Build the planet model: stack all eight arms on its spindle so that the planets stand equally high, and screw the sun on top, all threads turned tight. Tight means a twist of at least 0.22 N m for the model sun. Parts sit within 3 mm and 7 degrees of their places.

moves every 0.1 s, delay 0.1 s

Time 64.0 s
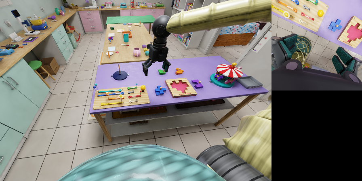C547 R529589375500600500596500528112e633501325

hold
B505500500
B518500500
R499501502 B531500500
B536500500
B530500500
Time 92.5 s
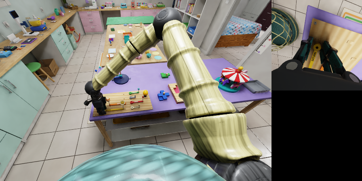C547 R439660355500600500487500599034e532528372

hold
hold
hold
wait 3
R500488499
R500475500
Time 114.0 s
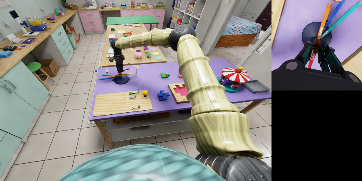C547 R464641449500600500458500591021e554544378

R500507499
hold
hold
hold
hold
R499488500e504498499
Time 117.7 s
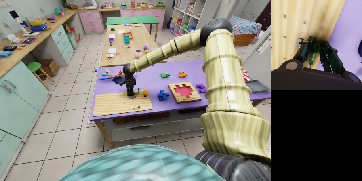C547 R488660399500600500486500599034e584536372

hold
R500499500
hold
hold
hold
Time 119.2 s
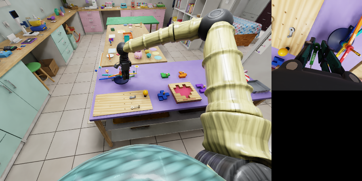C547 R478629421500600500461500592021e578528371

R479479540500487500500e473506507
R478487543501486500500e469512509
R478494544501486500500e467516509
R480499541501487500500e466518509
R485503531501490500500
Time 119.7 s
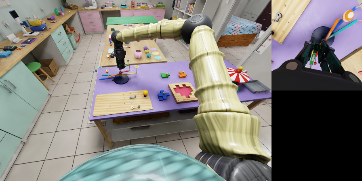C547 R467622444500600499439501579021e561535376

R490506518502494500500
R496507508502497500500
R499506502
hold
hold
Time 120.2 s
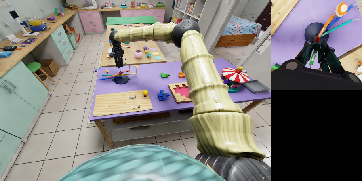C547 R464625449500600500435500576021e556538377

hold
R500506500
R501512500
R501515500
R500515500
R500519499e500513503
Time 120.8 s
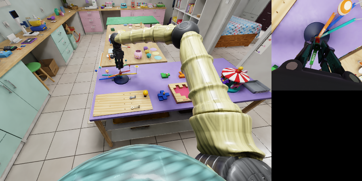C547 R465630449500600500435500576021e555541377

R500524499
R500521499
R500514499499500500513
R500506499
R500501499500500500500
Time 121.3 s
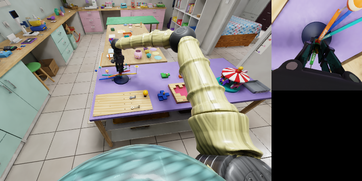C547 R465639449500600500435500576033e555546378

hold
R500499500
hold
hold
R500488500
R500475499
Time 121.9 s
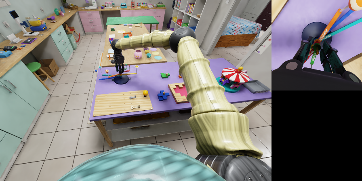C547 R465639449500600500435500576034e555545378

R501461496e507480495
R503456490e512478494
R507462478500503500500e521475492
R512475464500506500500
R515493456500509500500
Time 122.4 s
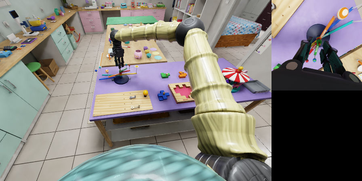C547 R467620442500600500437500578034e564532374

R516506452499511500500e531485491
R516514451499510500500e530491492
R517516451499510500500e528492492
R517516450499510500500e525492492
R517515449499510500500e523492491
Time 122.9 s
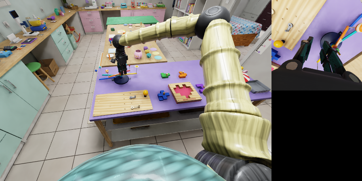C547 R475624416499600501452499588034e580525369

R517516450499509499500e521494492
R516515451499509500500
R516516451499509500500
R516515451499509500500e515496493
R516515451499509500500e515498494
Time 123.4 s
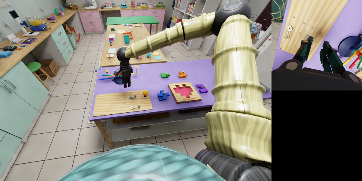C547 R484632390500600501468499595034e590521365

R516515452499509500500e513497494
R516514453499509499500e510497495
R515514455499509499500e508499496
R511515468499506500500
R505515483499503500500
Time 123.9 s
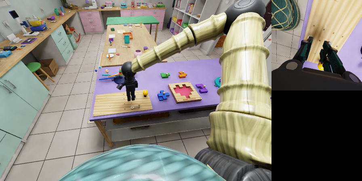C547 R493640365500600501484499599034e595520363

R502513494
R500509499
hold
hold
hold
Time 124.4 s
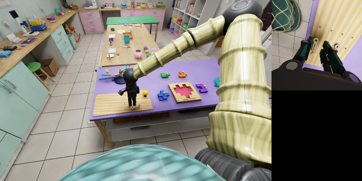C547 R494644363500600500485500599034e594521364

hold
R500511498
R500522497e493512508
R499528498e492516510
R499528499e491517510
R500524498
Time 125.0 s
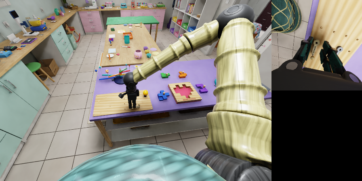C547 R494654362500600500485500599034e590527367

R500517499
R500508500
hold
R500500499
R500500499500500500466
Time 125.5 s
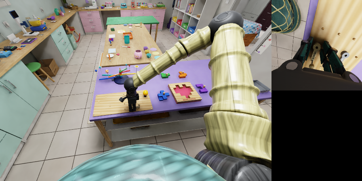C547 R494660362500600500485500599034e589530369

hold
hold
hold
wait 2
R499487500
R498474503e508486492
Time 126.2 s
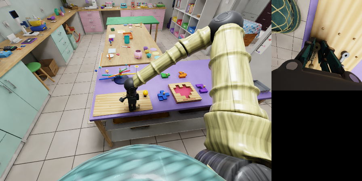C547 R494660362500600500485500599021e589529368

R495465514500501500500e509484491
R491465527500503500500e505487493
R487472540500504500500e498491497
R484481547500504500500e491498502
R483485550500504500500e486502505
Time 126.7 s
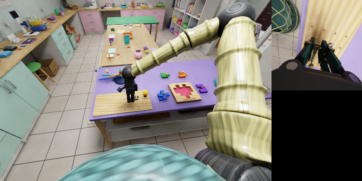C547 R489644375500600500489500599021e590523366

R482485550501505500500e486501505
R483485550501505500500e483502506
R483485550501504500500e482503506
R483485550501504500500e480504507
R483486550501505500500e478505507
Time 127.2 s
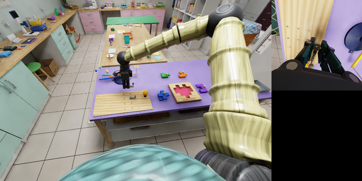C547 R480636402500600499498501600021e581525369

R482485551501505500500e476505507
R482486550501504500500e474508508
R483486549501504500500e473509508
R483485550501505500500e471509507
R483486549501505500500e469511507
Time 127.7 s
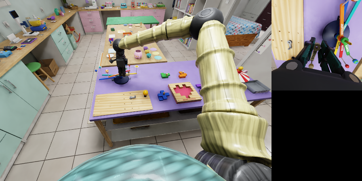C547 R471628429500600499506501600021e566529373

R484487547501504500500
R488493536502503500500
R492499523502502500500
R496503511
R499505504
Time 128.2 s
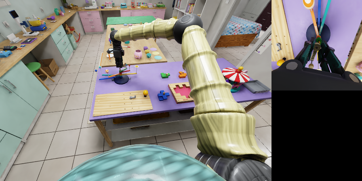C547 R465624448500600500512500599021e554534376

hold
hold
hold
R499505500
R499511501
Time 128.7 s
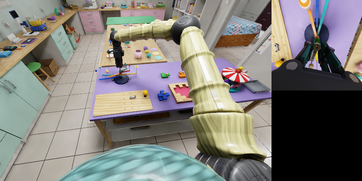C547 R465626449500600500512500599021e554535376

R499513500
R499511500
R500513499e500510503
R500518500
R500516500
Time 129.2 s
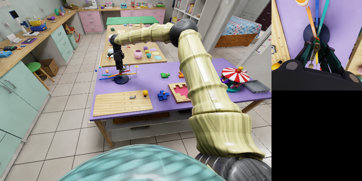C547 R464633449500600500512500599021e553539377

R499509500500501500514
R499504500
R499502500500500500500
hold
hold
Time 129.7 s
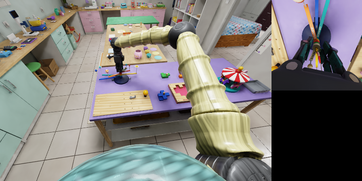C547 R464636449500600500512500599035e552540377

hold
hold
R500489499
R501476498
R504464491e512480495
R507462482e520477493
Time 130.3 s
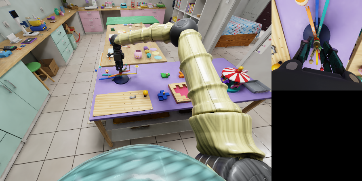C547 R465628447500600500512500599035e555535376

R512470471500497500500
R517483461499494500500
R519494454499493500500e537482489
R520502452499493500500e536487490
R520510454499494500500e533492491
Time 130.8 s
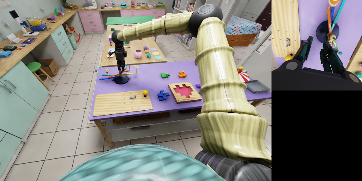C547 R473619427500600501503499600035e572524370

R519515455499494500500e529495492
R518520456499494500500e527498493
R518522457499495499500e523501495
R517525458499495499500e521503496
R517526459499495500500e519504496
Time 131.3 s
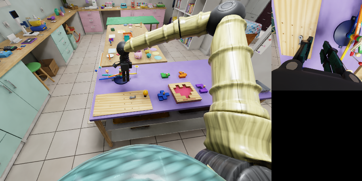C547 R483630404500600501493499600035e586523367

R517526460499495500500e517504496
R515523463500495500500e514505497
R510522474e508507500
R505519485499498500500
R502514494
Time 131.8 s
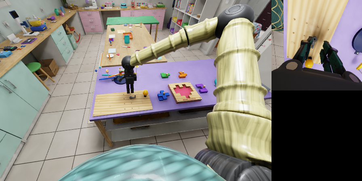C547 R490642388500600500486499599035e592525366

R501508499
R500503500
hold
hold
hold
R500511499
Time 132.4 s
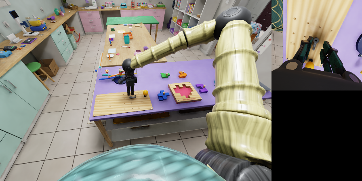C547 R490644388500600500486500599035e592526366

R500522498
R500529498e492516508
R500528498e495515507
R500524498e494513506
R500517499e495509504
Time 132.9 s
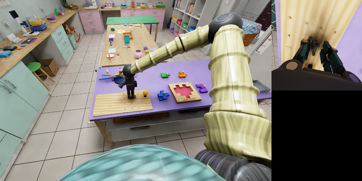C547 R490657387500600500486500599035e588533370

R499509500e499504502
Re499502501
hold
R500499499500500500465
hold
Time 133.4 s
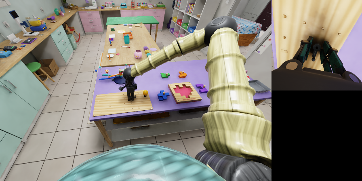C547 R490660387500600500486500599034e587534371

hold
hold
hold
hold
R499488500
R499477502
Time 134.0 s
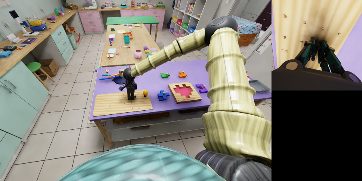C547 R490659386500600500486500599021e588533370

R495470511500495500500e504488495
R491470520500490500500e501492497
R488469530500486499500e497494499
R486468534500483499500e492496501
R484468535500482500500e490497502
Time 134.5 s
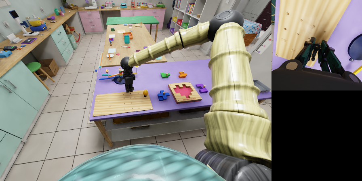C547 R485642398500600500467501594021e587529369

R484468536501482500500e487498503
R485470536501482500500e487499503
R485472536500482500500e486500504
R485476536500482500500e483502505
R484481536501482500500e481505506
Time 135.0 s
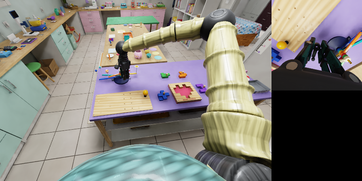C547 R477627418500600499437501578021e579529371

R484488536501483500500e479509507
R484491537501483500500e477509507
R484495537501482500500e475512508
R484498536501482500500e474515508
R485500535501483500500
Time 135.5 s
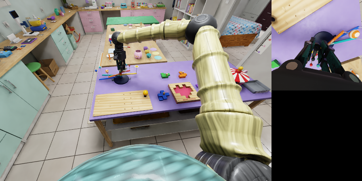C547 R469622438500600499415501553021e566535375

R486501533501484501500
R490503525501488500500
R494506514501493500500
R497506506501497500500
R499505501
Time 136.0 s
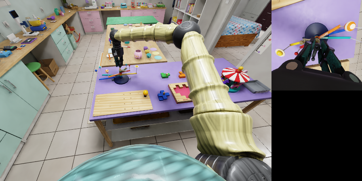C547 R464624449500600500407500537021e557540377

R500503500
R500502500
hold
hold
hold
R500505498
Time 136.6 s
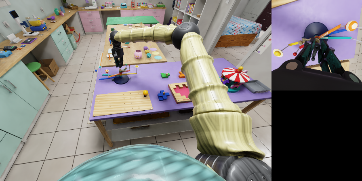C547 R464625449500600500407500537021e556541377

R501511498
R501514498e503509502
R500513499
R500512499
R500512499499499500513
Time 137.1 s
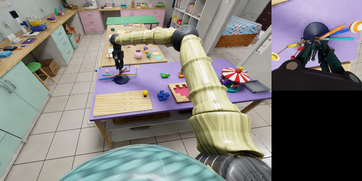C547 R465631449500600500407500537021e557544378

R500507499
R500502499500500500500
hold
hold
hold
R500488500
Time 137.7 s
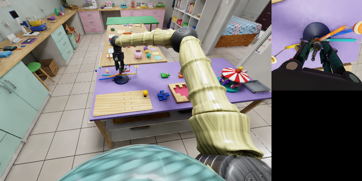C547 R465633449500600500407500536034e557545378

R500475499
R502461497e507482495
R507456492e513479494
R517463483e527476491
R528476473500500500524e539479490
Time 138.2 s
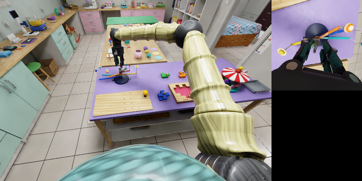C547 R467617446500600500407500536034e563535375

R534494467e546488490
R536507464e548493489
R536515464e545497489
R536517464e544499488
R536516463e543501487
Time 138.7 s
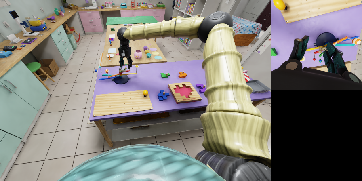C547 R485617428500600501407499536058e588530369

R536516463e542503486
R536516464e540504485
R535516464e539504484
R535516463e539506483
R536516464e538508482
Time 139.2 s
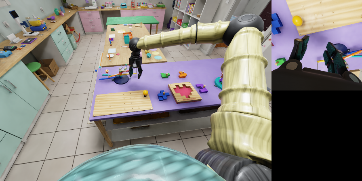C547 R504625409499600501407499536058e611532361

R535515465e538508480
R532516467e534509481
R522516476e522509488
R513516487e511508495
R505513495e502506500
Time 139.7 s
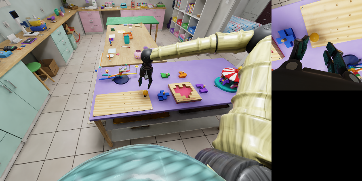C547 R519634393499600501407499536058e625537353

R501508498e500504501
R500503499
hold
R499500500
hold
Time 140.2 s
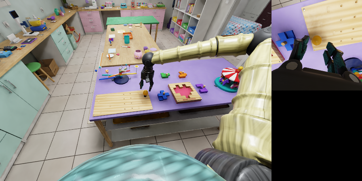C547 R520637393500600500407500536058e626538353

hold
hold
R499510499
R499521499
R499529499
R500530500e493514508
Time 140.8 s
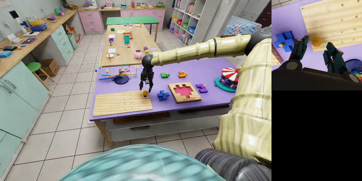C547 R520643392500600500407500536058e624540355

R499527499e495513507
R500519500e495509505
R500509500e498504502
Re500501500
hold
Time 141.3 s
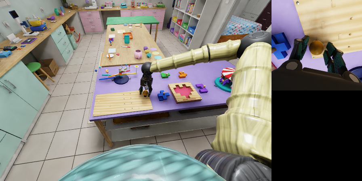C547 R520653392500600500407500536058e622544357

R500499500500500500478
hold
hold
R499500499
hold
